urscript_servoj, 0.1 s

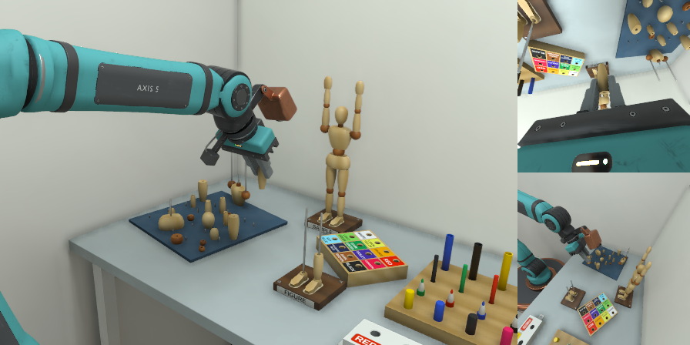R joints -2 -20 122 3 43 -5, 570 28 211, 57 6 -82, -9 100 1, 18. Camera -200 -627 577, 71 61 -34, 66 -75 2
servoj([-0.0381, -0.3575, 2.1352, 0.0564, 0.7509, -0.0789])
rq_move(214)

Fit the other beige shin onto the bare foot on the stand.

servoj([0.1070, -0.3770, 2.1179, 0.1214, 0.8017, -0.2123])
rq_move(255)
